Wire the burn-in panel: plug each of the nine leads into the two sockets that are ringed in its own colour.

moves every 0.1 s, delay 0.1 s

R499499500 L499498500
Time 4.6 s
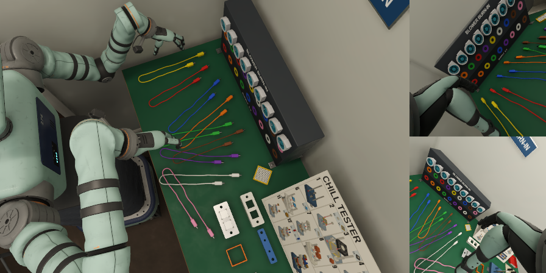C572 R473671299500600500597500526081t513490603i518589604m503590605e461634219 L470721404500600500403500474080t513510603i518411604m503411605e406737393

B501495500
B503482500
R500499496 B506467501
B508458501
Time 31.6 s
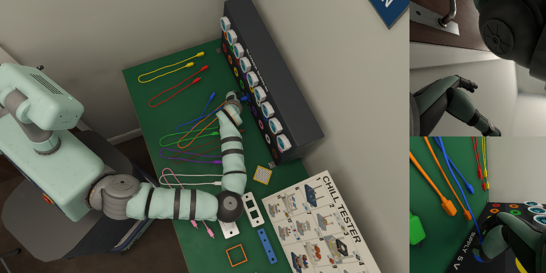C572 R537757371559577523463500593000t516536590i516548591m506536563e519713267 L373717370569428506562555444080t513510603i518411604m503410605e296759321

R508498500t502519485i504481486
R510499500t502518487i504482488m500500497
R511500501m500500497
R511500501
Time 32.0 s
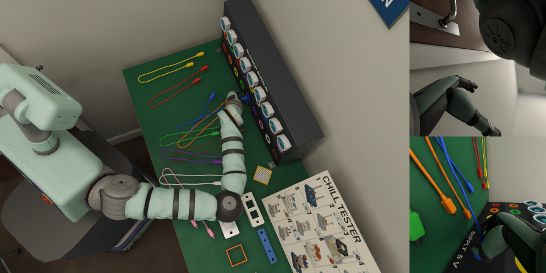C572 R538757371559577524463500593000t517537588i516545589m506537560e519713268 L372717370569428506562555444080t513510603i518411604m503410605e296760321

Rm500500497
Rt501518486
Rm500500497
hold
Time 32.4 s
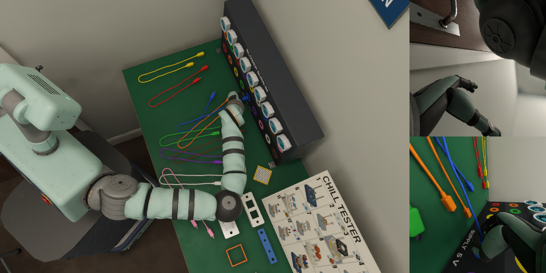C572 R539757371559577524462500593000t517537589i516545589m506537555e519713268 L372717370569428506562555444080t513510603i518411604m503410605e296760321

Rt501518487m500500498
R505499500t500511492i502490493m500500501
R501499500500500500500t498497500i499503500m500500505
R500499500t497485502i498512502m500499507
R499498499t497484502i498514502m500500504
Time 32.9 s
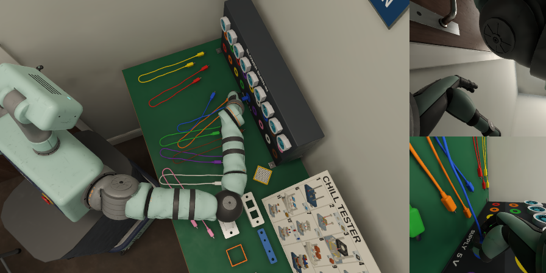C572 R539757371559577524462500593000t517537588i516545589m506536555e519713267 L373717370569428506562555444080t513510603i518411604m503410605e296760321

R498497499t498485502i498514503
R497497499i498510503m499501503
R494495498t499497500i499503501
R491491497i500499500
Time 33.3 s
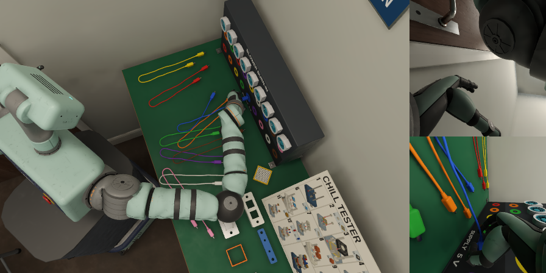C572 R538757371559577524462500593014t514521590i514559591m505536560e519712267 L373717370569428506562555444080t513510603i518411604m503410605e296759321

R481486497500499500500m500500501
R471484500500497500500
R463487512500495500500
R458492524500492500500
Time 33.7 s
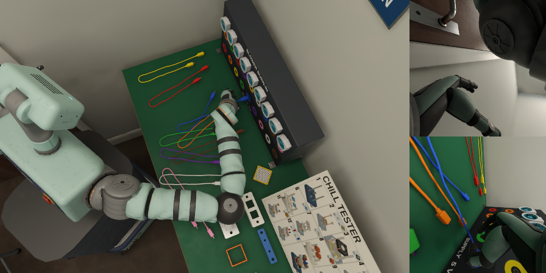C572 R530752370558577525461500592015t514520590i514559592m505537563e519710266 L373717370569428506562555444080t513510603i518411604m503410605e296759321

R458497531500490500500
R459500533500489500500
R459501533500489500500
R460503532501490499500e493509537
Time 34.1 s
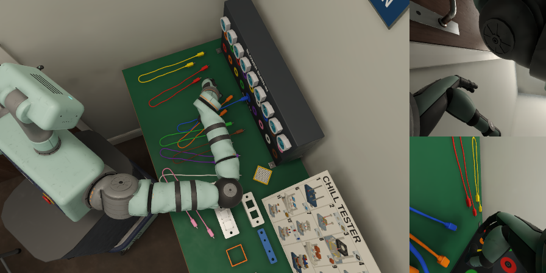C572 R512751384554577533448500586015t514520590i514558592m505537563e519715279 L373717370569428506562555444080t513510603i518411604m503410605e296760321

R465506529501492499500
R472508524500494500500
R482509515
R490508507
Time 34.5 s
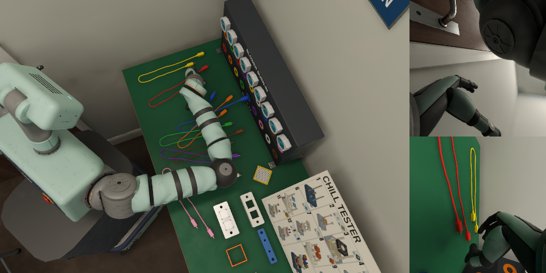C572 R496755398550577540438501578015t514520590i514558592m505537563e515720296 L373717370569428506562555444080t513510603i518411604m503410605e296759320

R496504502
hold
R500498499
hold
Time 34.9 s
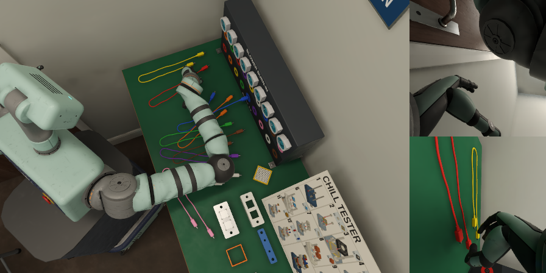C572 R494756399550577540438500578015t514520590i514558592m505537563e514721297 L373717370569428506562555444080t513510603i518411604m503410605e296759320

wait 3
R501499499
hold
hold
R499498499
hold
R499500499
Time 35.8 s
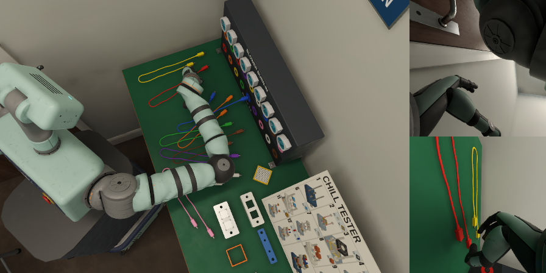C572 R495757399550577540438500578015t514520590i514558592m505537563e514721296 L373717370569428506562555444080t513510603i518411604m503410605e296759320

R498504499500501500500
R498511499500503500500
R499518499501504500500
R499518499501504500500
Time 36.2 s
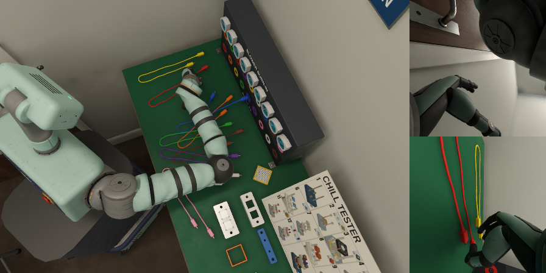C572 R494762399552577538441500580015t514520590i514558592m505537563e513725296 L373717370569428506562555444080t513510603i518411604m503410605e296759320

R499513499
R499507499
hold
hold
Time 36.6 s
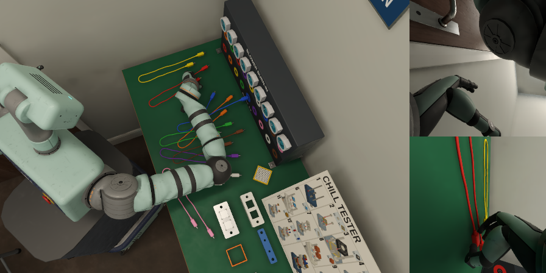C572 R494766399552577537442500582015t514520590i514558592m505537563e512728296 L373717370569428506562555444080t513510603i518411604m503410605e296759320

Rt500502500i500497500
Rt501504500i501495500
Rt501504500
Rt501504500i501495500
Ri500495500
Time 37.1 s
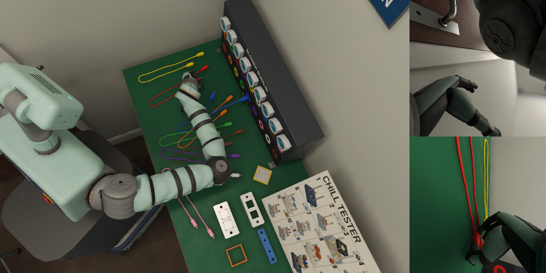C572 R494766399552577537442500581010t514523590i515554592m505537563e512728296 L373717370569428506562555444080t513510603i518411604m503410605e296759320

Rt500502500i500495500
Rt500502500i500495500
Rt500503500i501495500
Rt500499500i500499500
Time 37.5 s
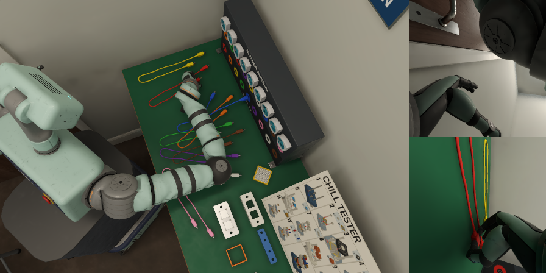C572 R494766399552577537442500581004t515526591i515549592m505536563e512728296 L373717370569428506562555444080t513510603i518411604m503410605e296759320

Rt501507496i502492495m500500499
Rt502516491i503485489m500500497
Rt503522487i505481485
Ri504481485m500500497
Rt503522486i505479484m500500497
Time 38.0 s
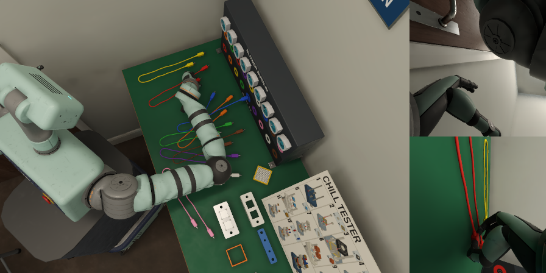C572 R494766399552577537442500582003t515527590i516548591m505537560e512728296 L373717370569428506562555444080t513510603i518411604m503410605e296759320

hold
Ri505479484m500500497
hold
hold
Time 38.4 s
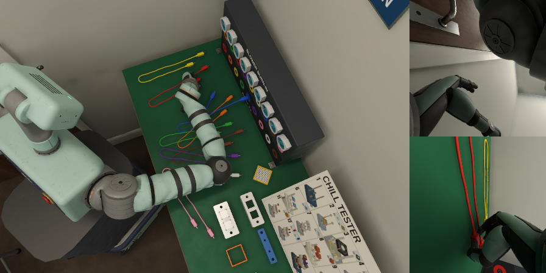C572 R494766399552577537442500581003t515527591i515548592m505537557e512728296 L373717370569428506562555444080t513510603i518411604m503410605e296759320

R499494499t503522485m500500498
R500488500
R503482505500501500500
R507478513500503500500m500501498
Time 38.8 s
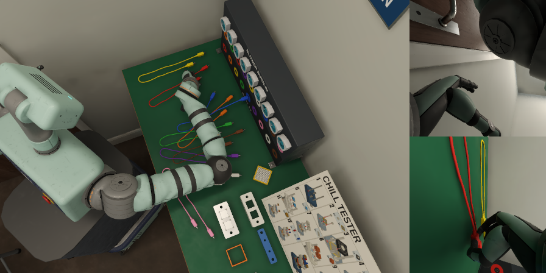C572 R495763399552577537442500582003t516527591i515548592m505537555e513727297 L373717370569428506562555444080t513510603i518411604m503410605e296759321

R513480525500507500500
R519484535500510500500
R523488539500511500500
R524490538500510499500
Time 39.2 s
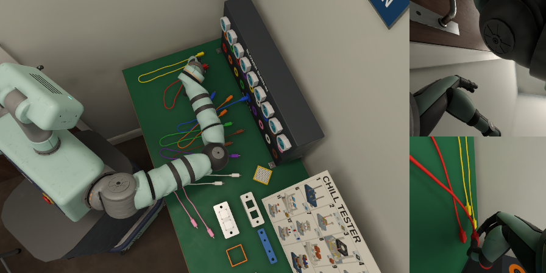C572 R502756412556577531452500588003t516527591i515548592m505538553e510722306 L373717370569428506562555444080t513510603i518411604m503410605e296759320

R522493532501508499500
R520495525501505499500
R516497515501502499500
R511500506
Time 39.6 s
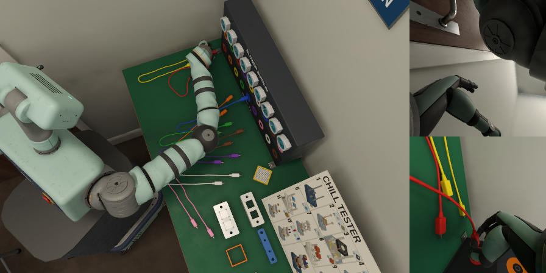C572 R512754425559577525461500592003t516527591i515548592m505538553e502719320 L373717371569428506562555444080t513510603i518411604m503410605e296759320

R506499502
hold
hold
hold
hold
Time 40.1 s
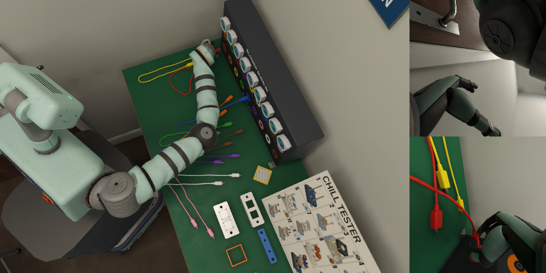C572 R514754426559576525461500592003t516527591i515548592m505538553e501719322 L373717370569428506562555444080t513510603i518411604m503410605e296759320

R502499500500501501500
R504499501
R505499501500501501500
R505499501500501502500
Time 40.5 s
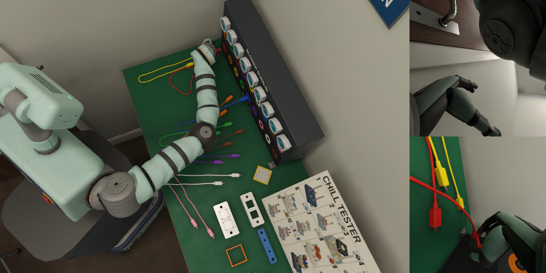C572 R516754427559577524462500593003t516527591i515548592m505538553e500719322 L373717370569428506562555444080t513510603i518411604m503410605e296759320

R506498501500501501500
R506498501
R506498501
R507498501
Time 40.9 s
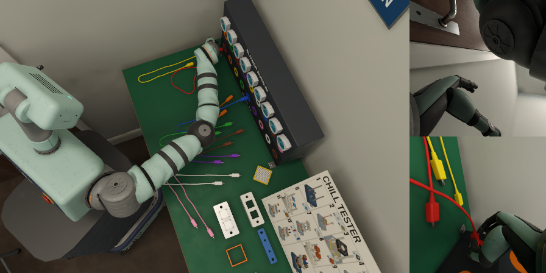C572 R518754428558578524463499593003t516527591i515548592m505538553e499718323 L372717370569428506562555444080t513510603i518411604m503410605e296759320

R509500500
R511501500
R512501500
R512500500
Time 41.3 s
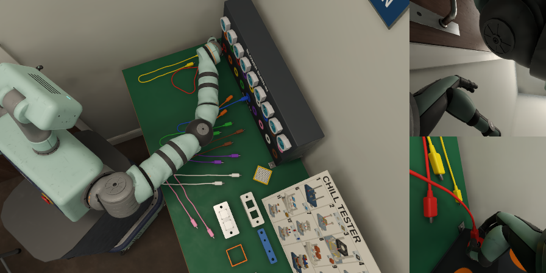C572 R520754429558578524463499593003t518527590i515548592m505538553e498718325 L372717370569428506562555444080t513510603i518411604m503410605e296759321

R509499499
Rt498522485i505479483
hold
Rt498521487i504481486
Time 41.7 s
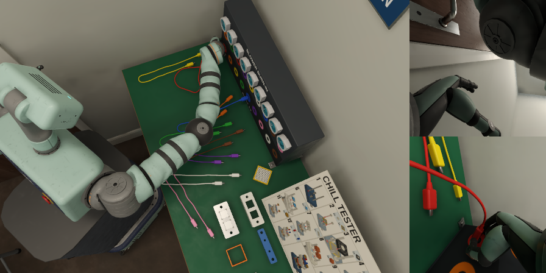C572 R522755429558578524463499593002t518528590i516547591m505538553e498718325 L372717370569428506562555444080t513510603i518411604m503410605e296759321

hold
hold
hold
hold
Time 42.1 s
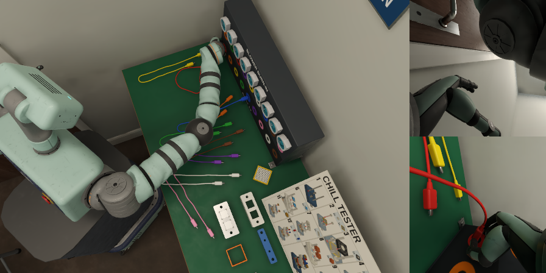C572 R522754429558578524463499593002t517528590i516547591m505538553e498718325 L372717370569428506562555444080t513510603i518411604m503410605e296759321

R499499498
R496499498
R492499497
R489497495
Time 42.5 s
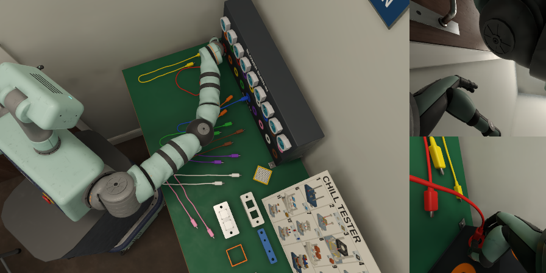C572 R521755428558578524463499593002t515528590i516547591m505538553e498718324 L373717371569428506562555444080t513510603i518411604m503410605e296759320

R487497494
R485498495
R488498496
R492498497
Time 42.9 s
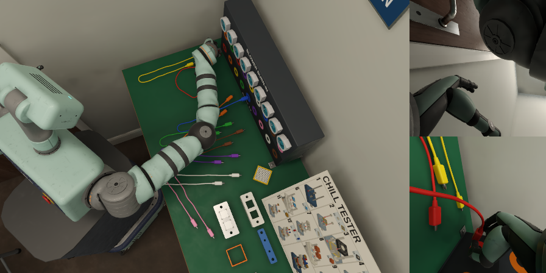C572 R515754427558578524463499593002t514528590i516547591m505538553e500719323 L373717370569428506562555444080t513510603i518411604m503410605e296759320

R495498497
R498498498
hold
hold
R502498500501500496500
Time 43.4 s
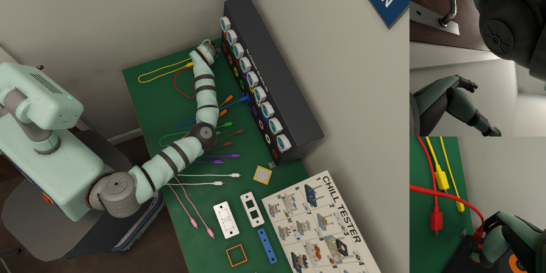C572 R514754426558578524463499593002t514528590i516547591m505538553e500719322 L373717370569428506562555444080t513510603i518411604m503410605e296759320

R506497502503500491500
R507497502504500489500t502521485
R507498502504500489500
R507499502504500489500
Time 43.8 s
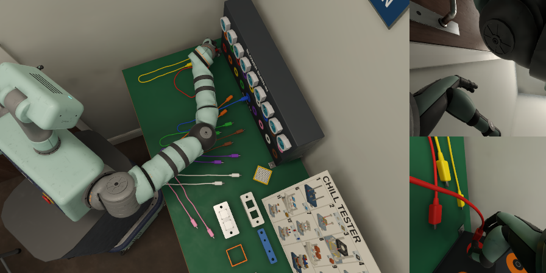C572 R516754427566570526463500593002t514528590i516547591m505538553e500720322 L373717370569428506562555444080t513510603i518411604m503410605e296759320

R507499502504500490500
R506499502503500494500
R507499501
R506500500
